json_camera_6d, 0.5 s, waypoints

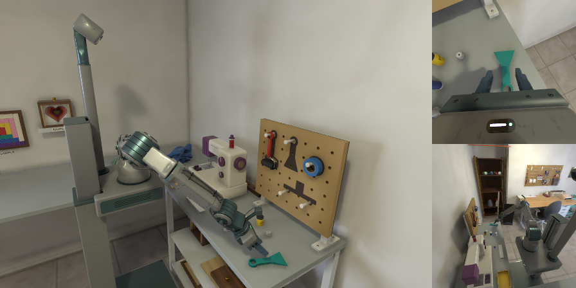R 171 386 910, 62 69 36, 19 32 -93, 50. Base. Camera 722, 1 -95 -31
{"arm": {"position": [0.171, 0.386, 0.910], "rotation": [0.759, -0.647, -0.067, 0.187, 0.316, -0.930], "gripper": 0.050}, "base": [0.000, 0.000, 0.000]}

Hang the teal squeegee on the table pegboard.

{"arm": {"position": [0.193, 0.440, 0.928], "rotation": [0.759, -0.647, -0.067, 0.187, 0.315, -0.931], "gripper": 0.050}, "base": [0.000, 0.000, 0.000]}
